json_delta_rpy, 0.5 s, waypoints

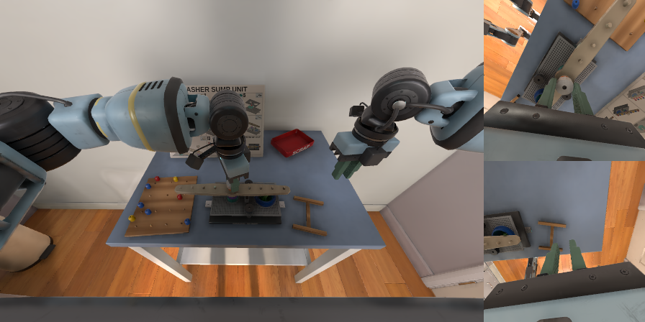R 447 -262 162, 0 0 -100, 11 -99 0, 21. L 448 28 124, 0 1 -100, 93 38 0, 31. Base. Head 0 46. Camera 178 0 488, 69 0 -72, 0 -100 0

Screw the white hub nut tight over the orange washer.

{"right": {"position": {"x": 0.4, "y": 0.3, "z": -0.2}, "rotation": {"roll": 0.3, "pitch": -0.4, "yaw": 0.0}}, "left": {"position": {"x": -0.2, "y": -0.1, "z": 1.7}, "rotation": {"roll": 0.0, "pitch": -0.2, "yaw": 0.1}, "grip": 0.42}, "base": {"forward": -0.3, "left": -0.3, "turn_left": 0.0}, "head": {"pan": 0.0, "tilt": -0.1}}
